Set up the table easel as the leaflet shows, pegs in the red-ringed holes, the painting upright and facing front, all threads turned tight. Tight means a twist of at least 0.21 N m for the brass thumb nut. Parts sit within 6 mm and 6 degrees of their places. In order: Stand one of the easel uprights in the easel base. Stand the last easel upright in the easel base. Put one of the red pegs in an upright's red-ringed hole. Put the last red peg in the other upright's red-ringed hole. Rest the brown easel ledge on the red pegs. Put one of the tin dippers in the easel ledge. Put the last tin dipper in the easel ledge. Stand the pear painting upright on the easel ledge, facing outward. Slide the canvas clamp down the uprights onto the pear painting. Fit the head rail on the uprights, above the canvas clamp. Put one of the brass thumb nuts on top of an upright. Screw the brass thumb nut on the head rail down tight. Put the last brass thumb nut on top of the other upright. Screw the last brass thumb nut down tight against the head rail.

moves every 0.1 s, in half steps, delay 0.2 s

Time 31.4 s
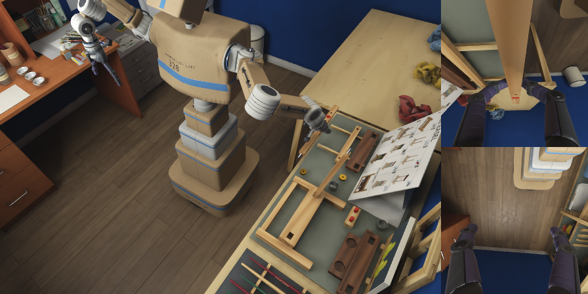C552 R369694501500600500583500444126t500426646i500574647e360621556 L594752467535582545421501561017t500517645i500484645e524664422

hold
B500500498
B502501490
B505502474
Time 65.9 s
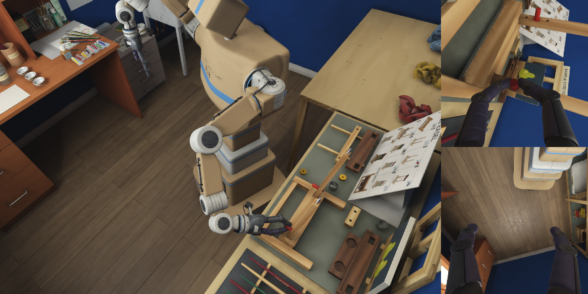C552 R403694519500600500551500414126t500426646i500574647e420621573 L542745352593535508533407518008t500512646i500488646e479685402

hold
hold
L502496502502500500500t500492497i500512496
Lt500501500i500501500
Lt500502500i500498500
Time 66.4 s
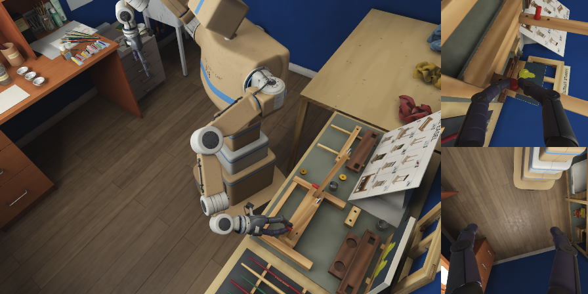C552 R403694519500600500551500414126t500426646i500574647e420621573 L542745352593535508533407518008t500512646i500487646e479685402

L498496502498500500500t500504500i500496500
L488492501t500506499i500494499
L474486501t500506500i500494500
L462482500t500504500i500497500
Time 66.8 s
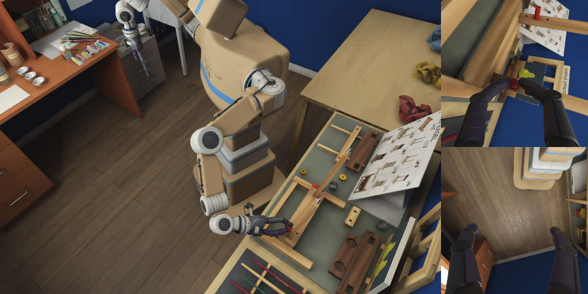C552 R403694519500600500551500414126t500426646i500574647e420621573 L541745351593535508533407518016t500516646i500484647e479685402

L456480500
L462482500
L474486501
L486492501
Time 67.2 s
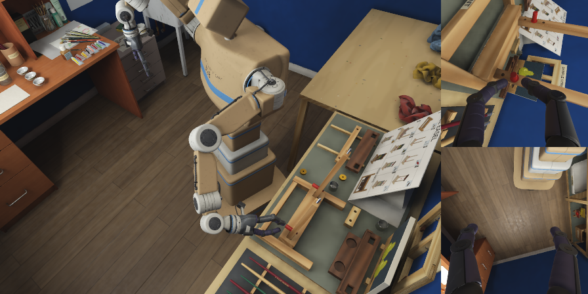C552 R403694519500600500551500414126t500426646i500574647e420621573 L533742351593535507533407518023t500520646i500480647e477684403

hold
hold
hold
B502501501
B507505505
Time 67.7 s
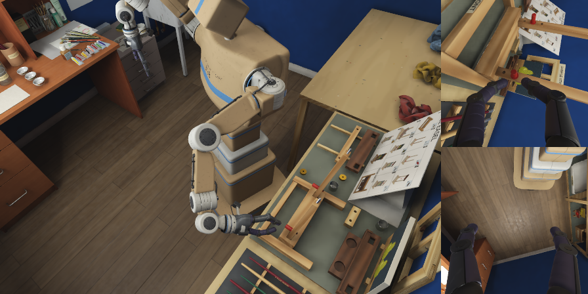C552 R403694519500600500551500414126t500426646i500574647e420621573 L531741351593535508533407518023t500520646i500481647e477684404

B515511511
B523518517
B531523522
L502500496 B536527526
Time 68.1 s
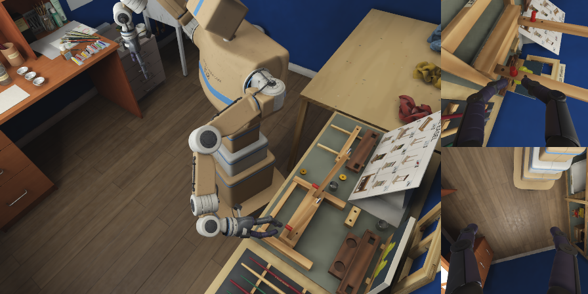C552 R400694511500600500553500415126t500426646i500574647e415621564 L533741346593535510532407519023t500520646i500481647e477684397

B540530529
B542532531
B543532531
B541531530
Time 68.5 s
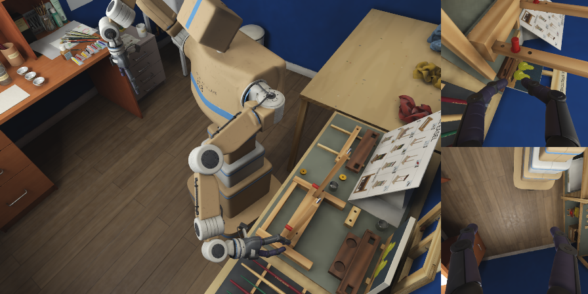C552 R393694484500600500560500420126t500426646i500574647e405621539 L539741330592535518531407521023t500520646i500481647e480684376

B538528528
B532524524
B526520519
B519514514
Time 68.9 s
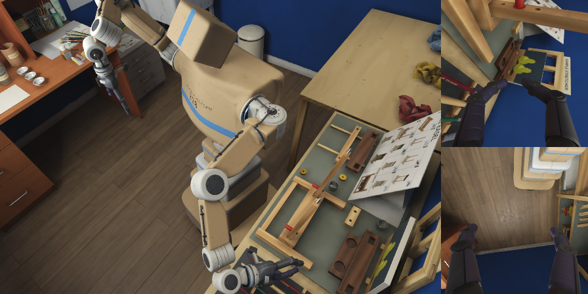C552 R389694456500600500566500425126t500426646i500574647e396621513 L546742315590535525529407524023t500520646i500481647e483684357

B511508508
hold
hold
hold
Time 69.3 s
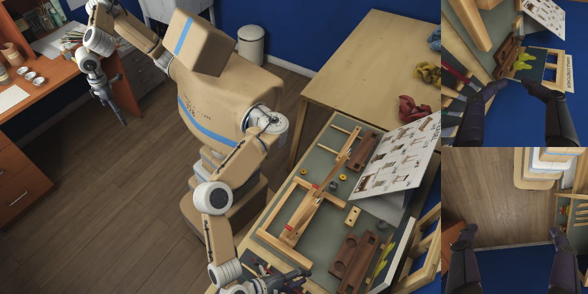C552 R388694447500600500568500427126t500426646i500574647e393621505 L549741310590535527528407524023t500520646i500481647e485683350

hold
R500500498
hold
hold
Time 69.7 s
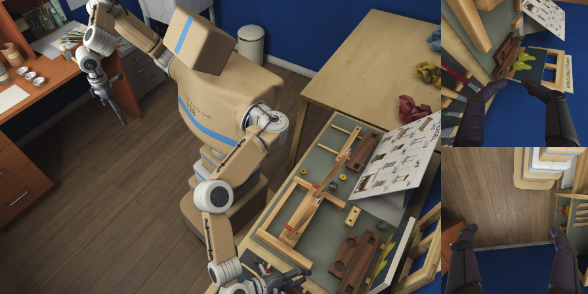C552 R388694448500600500568500427126t500426646i500574647e393621504 L549741310590535527528407524023t500520646i500481647e485684350

hold
L515482505503506510500t500512500i500488500
L531468505506512518500t500524500i500476500
L543456508509516525500t500534500i500466500
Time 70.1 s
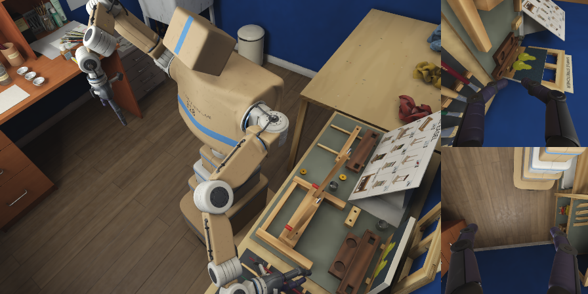C552 R388694448500600500568500427126t500426646i500574647e393621504 L549741310590535527529407524023t500520646i500480647e485684350

L549450509511518529500t500531500i500466500
L551446511511518533500t500521499i500477499
L553446509511518533500
L553448509511520533500t500504500
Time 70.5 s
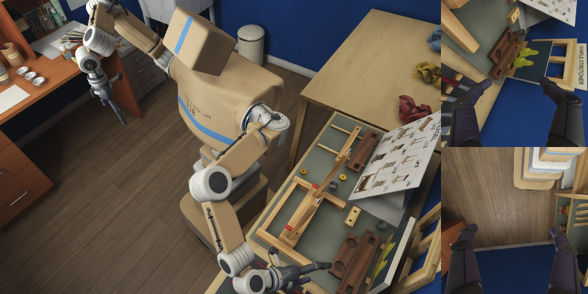C552 R388694448500600500568500427126t500426646i500574647e393621504 L559732311583552519551415512100t500559646i500442647e485665352

L553448509511520531500
L552450513511520531500
L548454515511520531500
L542460520511520531500
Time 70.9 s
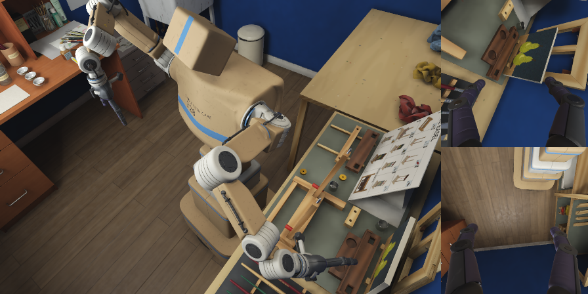C552 R388694448500600500568500427126t500426646i500574647e393621504 L569723312573567513568427499108t500563646i500439647e490652353

L537464526511520531500
L530472537511520531500
L522478542509520529500
L517486551509522531500
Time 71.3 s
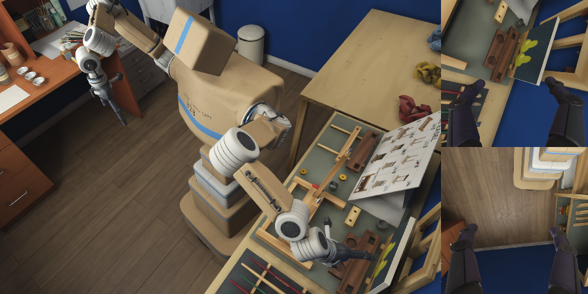C552 R388694448500600500568500427126t500426646i500574647e393621504 L576716316558581510581444483108t500563646i500439646e501639355

L511490555509522531500
L513498555511522531500
L519504546509522529500
L533514529509524529500
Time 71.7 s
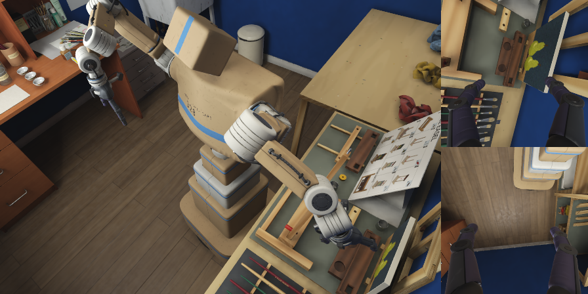C552 R388694448500600500568500427126t500426646i500574647e393621504 L579715328537592508588468464108t500563646i500439646e513627360

L545524512507524529500
L560538496505524530500
L565546486503522528500
L557554486502518522500
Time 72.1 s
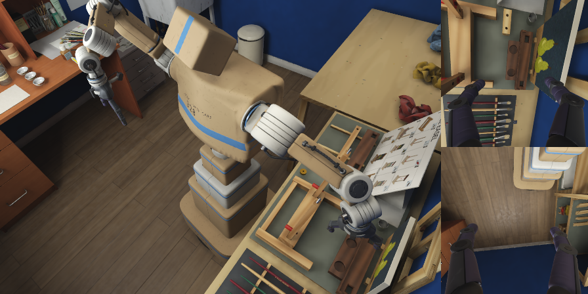C552 R388694448500600500568500427126t500426646i500574647e393621504 L587720331518598508585488448108t500563646i500439646e531626357

L539556492501512514500
L522554498499506508500
L512554503498504504500
L507554505
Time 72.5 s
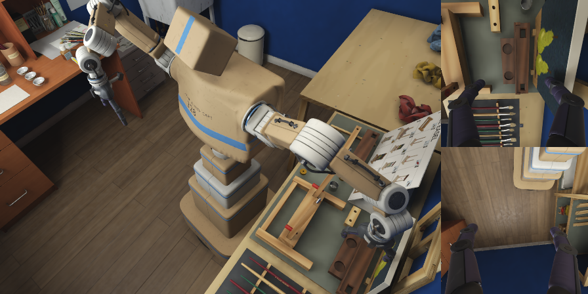C552 R388694448500600500568500427126t500426646i500574647e393621504 L596733328506599509580500440108t500563646i500439646e548634352

L505556508e517530484
L505556508e519530486
L505558508
L505556508
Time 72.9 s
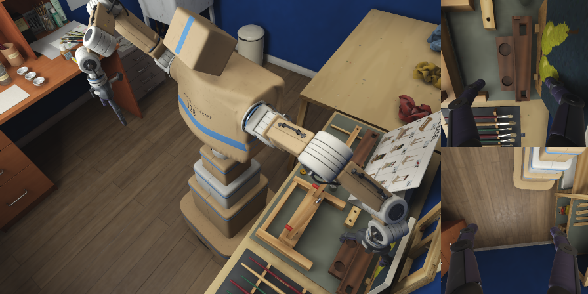C552 R388694448500600500568500427126t500426646i500574647e393621504 L597745329506599509580501439108t500563646i500439646e553640349

L503554508
L503542508
L503532506
L502514504
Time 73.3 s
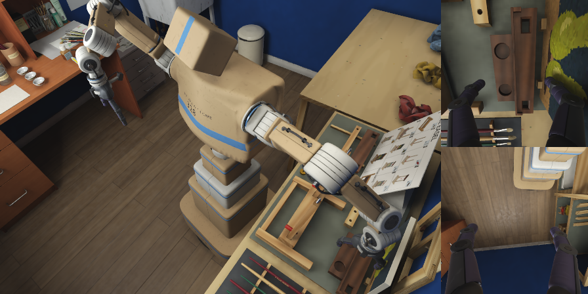C552 R388694448500600500568500427126t500426646i500574647e393621504 L598756330506599509580500439108t500563646i500439646e556647346

L500504502
hold
hold
hold
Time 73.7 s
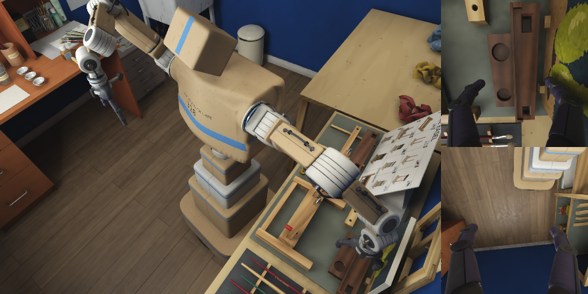C552 R388694448500600500568500427126t500426646i500574647e393621504 L598759330506599508580500439108t500563646i500439646e557649345

L500514504
L500532504
L502538504
L502534504
L501530506
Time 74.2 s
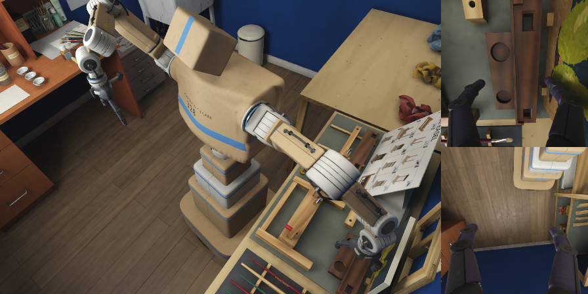C552 R388694448500600500568500427126t500426646i500574647e393621504 L598762330506599508580500439108t500563646i500439646e558652344

L501522506t500494499i500505500
L500512504t500494500
Li500505500
Lt500498500i500506500
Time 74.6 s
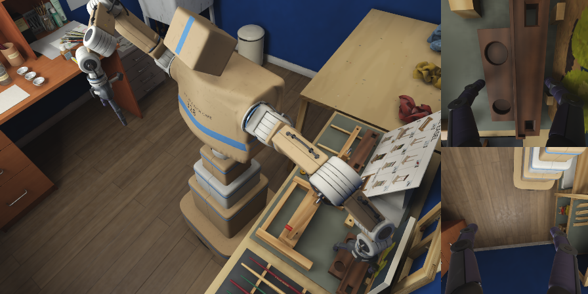C552 R388694448500600500568500427126t500426646i500574647e393621504 L599769331506599508580500440103t500560646i500440646e560657343

Lt500496501i500512501
Lt500480501i500533499
Lt500465498i500552492
Lt500461496i500555489
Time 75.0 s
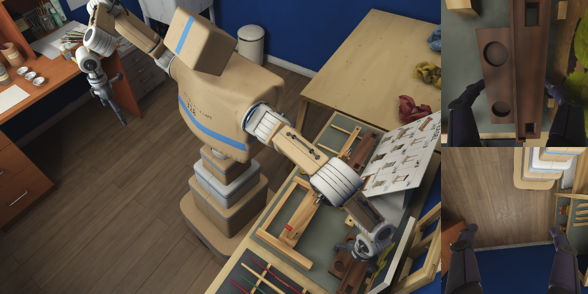C552 R388694448500600500568500427126t500426646i500574647e393621504 L599770331506599508580500439097t500558646i500444646e560657343

Lt500458494i500556486
L500494504t500461495i500554488
L500478504t500464496i500551490
L500458502t500469498i500546493
L500440502t500473499i500540495
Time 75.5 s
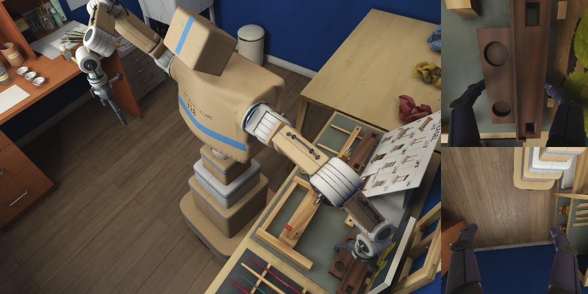C552 R388694448500600500568500427126t500426646i500574647e393621504 L599769331506599508580500440094t500556646i500446647e560656343

L500428504t500477500i500534497
L500418504t500479500i500531498
L500412502t500481500i500529498
L500410502
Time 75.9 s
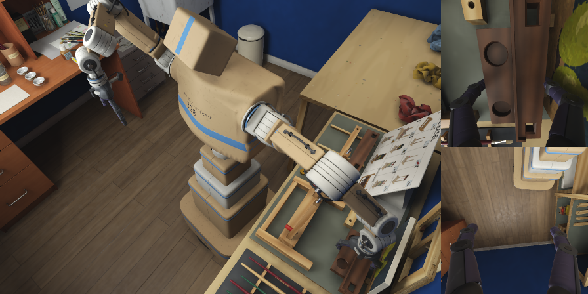C552 R388694448500600500568500427126t500426646i500574647e393621504 L599760331506599508580500439094t500556646i500446647e557650345

L502408504t500479500i500532498e483448528
L500408504t500477499i500534497e483448530
L500410504t500476499i500536496e485454530
L500412502t500475499
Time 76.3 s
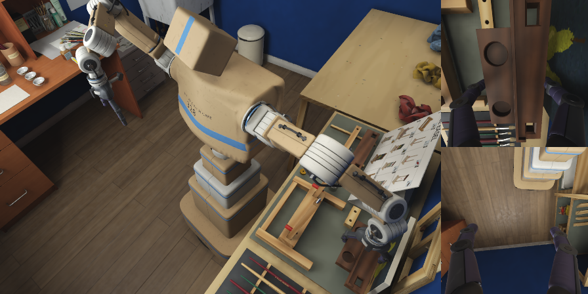C552 R388694448500600500568500427126t500426646i500574647e393621504 L599739331506599508580500439095t500557646i500445647e551636351

L500416502i500537496
L502430502e485482516
L500450504
L500474504
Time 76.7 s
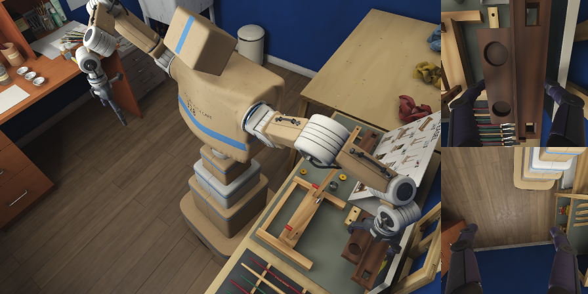C552 R388694448500600500568500427126t500426646i500574647e393621504 L599722331506599508580500440095t500556646i500445647e548629356

hold
hold
hold
hold
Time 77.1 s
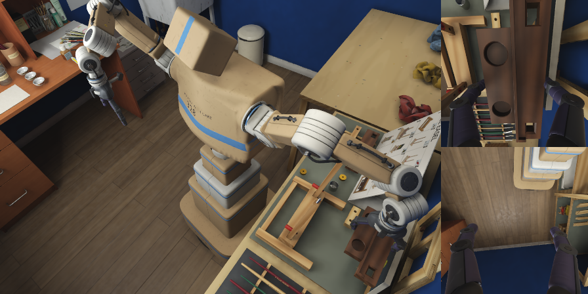C552 R388694448500600500568500427126t500426646i500574647e393621504 L599718331506599508580500439095t500556646i500445647e547629357

hold
L498496502
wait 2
Lt500476500i500536497
hold
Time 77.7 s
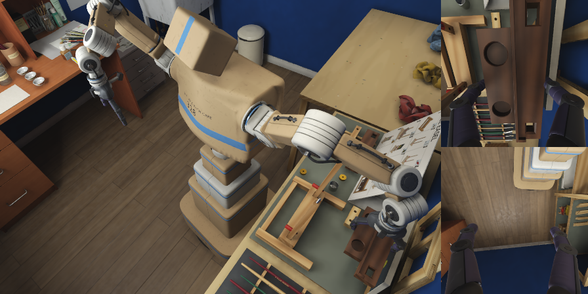C552 R388694448500600500568500427126t500426646i500574647e393621504 L599718331506599508580500439095t500556646i500445647e547629357

R500494504e491502493 L500490504
R500480504e477502488 L500478504e495486494
R500464504e473490487 L500462504t500475499i500537496e495474490
R498452504e487470489 L500448502e495464492
R500444504e503456492 L500440502e498458498
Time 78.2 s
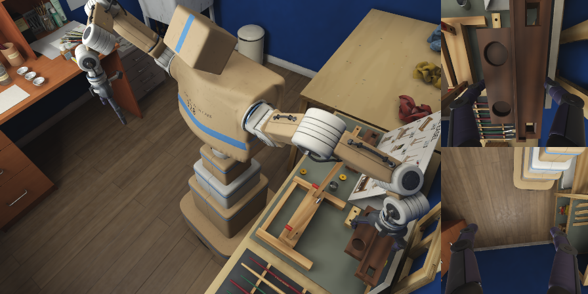C552 R388690448500600500568500427126t500426646i500574647e390621503 L599715331506599508580500439095t500557646i500445647e547626356

R500448504e507454493 L500446504e498460498
R500454502e503456494 L500452504e498462496
R500460502e499458494 L500456502e497464492
R500470502e494464497 L498466502e497470488
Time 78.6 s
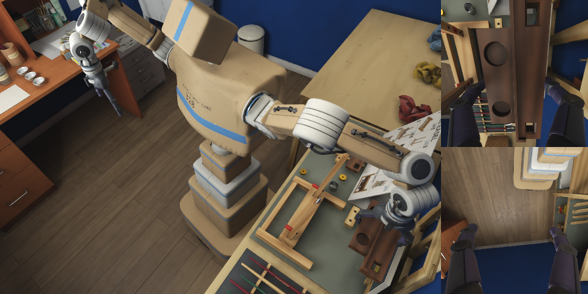C552 R388680448500600500568500427126t500426646i500574647e390612502 L599704331506599508580500439095t500556646i500445647e546617356

Le497488488
hold
hold
hold
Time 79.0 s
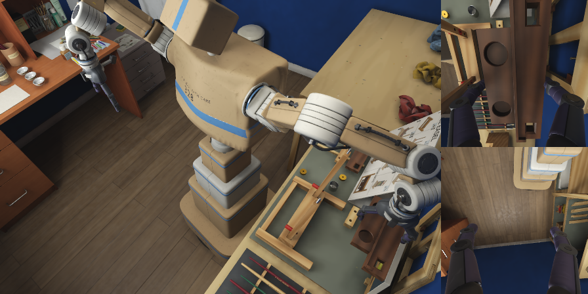C552 R388677448500600500568500427126t500426646i500574647e389607502 L599701331506599508580500440095t500556646i500445647e546614354

hold
B501499503
B503494515
B507487532
Lt500476500i500536497 B510482546
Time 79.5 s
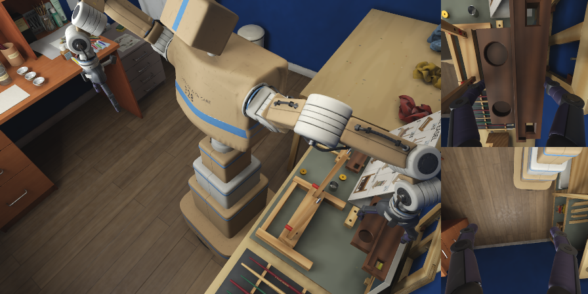C552 R388676447500600500568500427126t500426646i500574647e388607501 L599701332506599508580500440095t500556646i500445647e546614355

R495500507 B510481550
B508483542
Lt500475499i500537496 B505490525
B503493516
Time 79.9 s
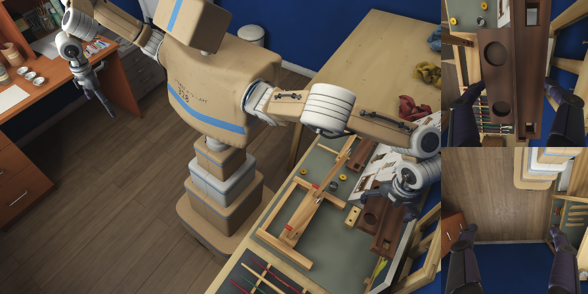C552 R382677437500600500577500436126t500426646i500574647e376607490 L606700349505599509587500450095t500557646i500445647e552614366

B504490523
B506483539
B507479550
B506480547
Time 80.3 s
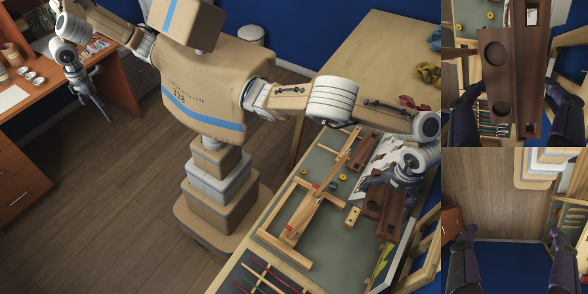C552 R382676431500600500581500442126t500426646i500574647e369607484 L611702359504599510590501457095t500557646i500445647e555614373

B505485535
B503493517
L506500499 B502493517
B502486531
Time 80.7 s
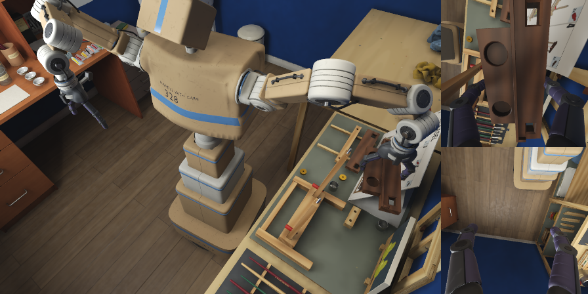C552 R377677423500600500587500451126t500426646i500574647e362607475 L614700378504599510595500467095t500556646i500445647e558614383

B503479546
Lt500476500i500536497 B504478550
B503481542
B502489524
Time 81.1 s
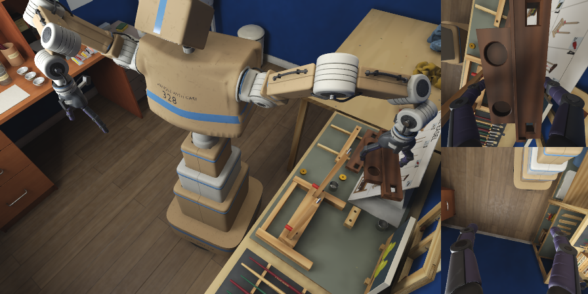C552 R378676417500600500591500458126t500426646i500574647e357607469 L617701390502599510597500475095t500556646i500445647e559614391

L506502499500500500500
Lt500475499i500537496
hold
hold
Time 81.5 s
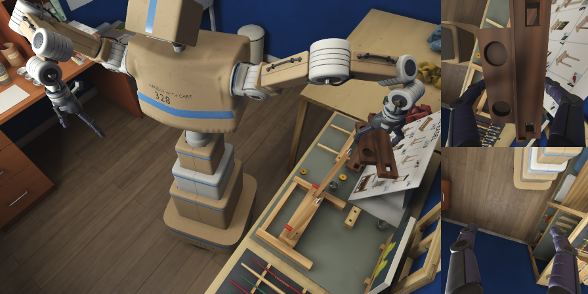C552 R377676412500600500594500466126t500426646i500574647e353607461 L617701404502599510598500483095t500557646i500445647e560614400

hold
hold
hold
hold
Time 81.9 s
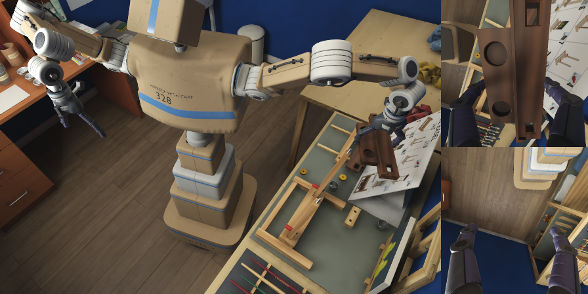C552 R376676412500600500594500466126t500426646i500574647e353607461 L617701404502599510598500483095t500556646i500445647e560614400

L500496502
hold
L496488500
L495468490504502500500
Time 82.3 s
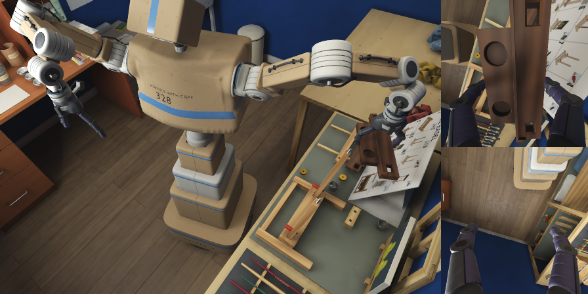C552 R377676412500600500594500466126t500426646i500574647e353607461 L618701404502599510598500482095t500556646i500445647e560614400

L496444476506504499500
L490420463510508499500
L483404453510510499500t500476500i500536497
L471402447510512499500
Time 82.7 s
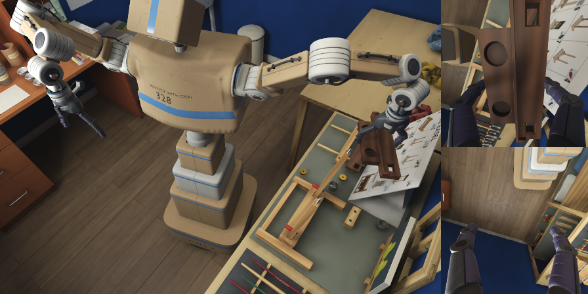C552 R377676412500600500594500466126t500426646i500574647e353607461 L617694400502599513598500481095t500556646i500445647e557611401

L456408442510516499500
L438420438508520499500
L424436439506522499500t500475499i500537496
L414450440502524500500
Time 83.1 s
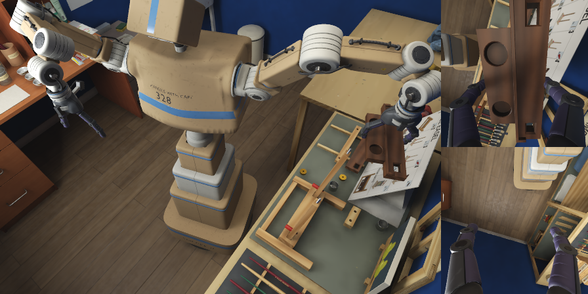C552 R377676412500600500594500466126t500426646i500574647e353607461 L610675389505598521596501471095t500557646i500445647e550605404

L406460443500526500500
L400466446500526500500
L398472448498526504500
L395480454497522514500
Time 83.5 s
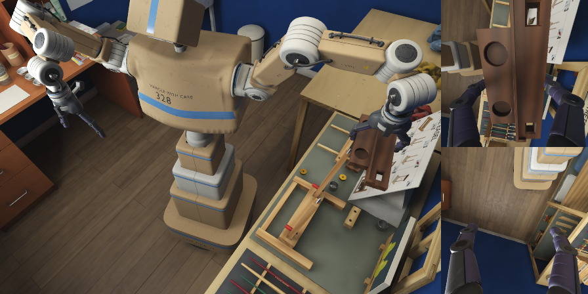C552 R377676412500600500594500466126t500426646i500574647e353607461 L592666376510597521589501454095t500556646i500445647e537601404

L402494467494518523500
L416516482494512525500
L437536494494506523500
L464538502497502514500
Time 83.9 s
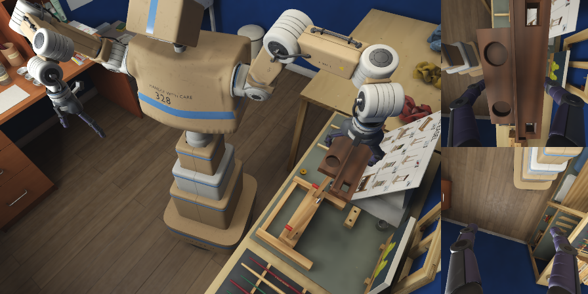C552 R377676412500600500594500466126t500426646i500574647e353607461 L572663366504598518581507441095t500556646i500445647e534598408

L484530504t500476500i500536497
hold
L498500504
hold
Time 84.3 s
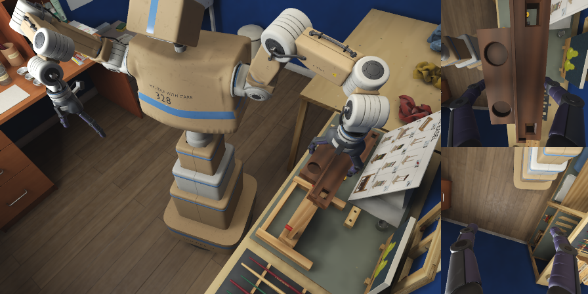C552 R377676412500600500594500466126t500426646i500574647e353607461 L565671366496598517579513440095t500557646i500445647e533599406

L498496504498500500500t500475499i500537496
hold
hold
hold
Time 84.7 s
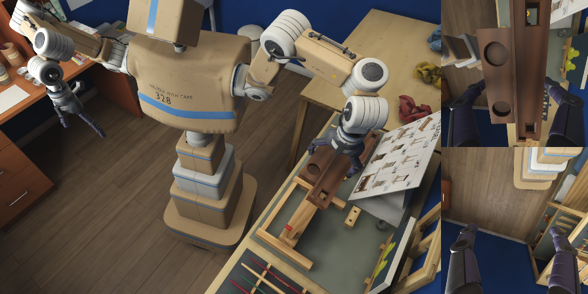C552 R377676412500600500594500466126t500426646i500574647e353607461 L565671366496599516579513440095t500557646i500445647e532599406

hold
hold
L499494506
hold
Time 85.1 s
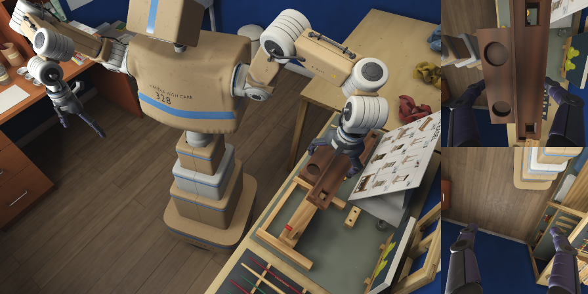C552 R377676412500600500594500466126t500426646i500574647e353607461 L565671366496599516579513440095t500557646i500445647e532599406

Lt500476499i500536496
hold
hold
L498508504
L496522504
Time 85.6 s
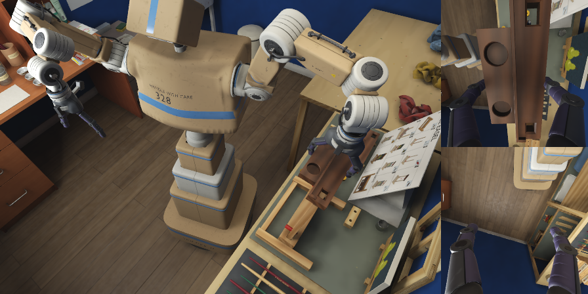C552 R377676412500600500594500466126t500426646i500574647e353607461 L565671366496599516579513440095t500557646i500445647e532598407

L495528507i500535497
L495526507
L497520506500502500500
L496516504
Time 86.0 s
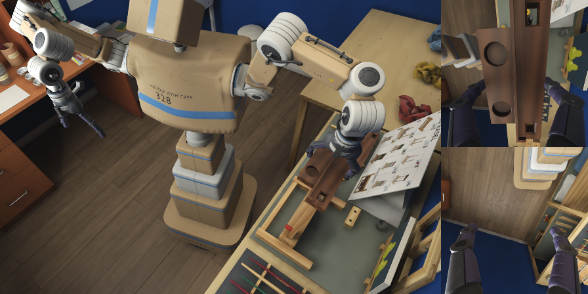C552 R377676412500600500594500466126t500426646i500574647e353607461 L565676367496599517579513440095t500557646i500445647e529600403

L496514504500500500500
L496512504
L497510506
L497510506
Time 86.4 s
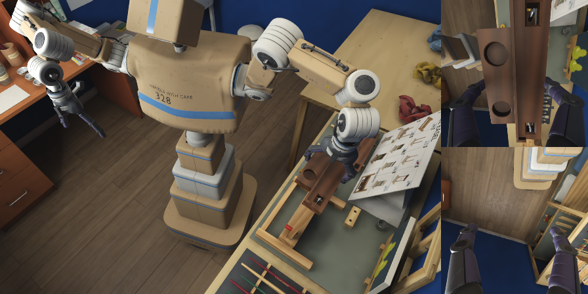C552 R377676412500600500594500466126t500426646i500574647e353607461 L564680367496599517579514440095t500557646i500445647e527601401

hold
hold
L498496504
hold
